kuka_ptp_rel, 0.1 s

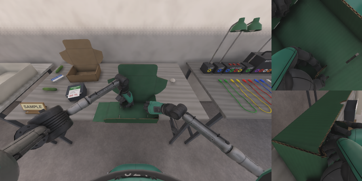R joints 11 40 -36 110 38 -40 -70, 470 -118 832, 72 -10 -69, 0 99 -15, 49, tips 16 20 124, 21 87 125, 4 81 125, -12 82 121, -27 84 109. L joints 52 18 -60 71 50 -86 -53, 502 97 825, 10 55 -83, 6 83 56, 23, tips 24 -46 121, 24 -67 124, 8 -102 124, -12 -107 122, -28 -103 103. Torso joints 319. Base. Head 0 43. Camera 103 -1 1377, 69 0 -72, 0 -100 0

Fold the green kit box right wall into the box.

R: GRIP(33.4)
R: SET_thumb({thumb_x 0.3, thumb_y -3.7, thumb_z 0.9})
R: SET_index({index_x 0.2, index_y 2.8, index_z -0.8})
R: SET_middle({middle_x -0.2, middle_y 1.6, middle_z 0.1})
L: GRIP(6.6)
L: SET_ring({ring_x -1.2, ring_y 0.4, ring_z 0.1})
